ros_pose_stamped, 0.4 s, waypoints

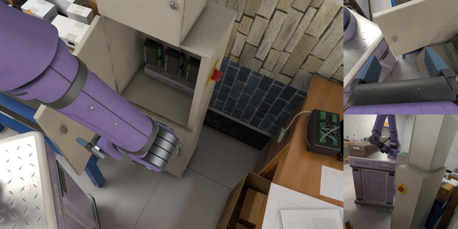R 233 -449 1095, 66 47 -58, 63 -77 11, 94. Camera -94 -480 1726, 43 -18 -88, -31 -95 5
pose: {position: {x: 0.2334, y: -0.4490, z: 1.0947}, orientation: {x: -0.829, y: -0.323, z: -0.443, w: 0.108}}
gripper: {position: 0.0940}

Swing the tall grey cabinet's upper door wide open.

finished: true
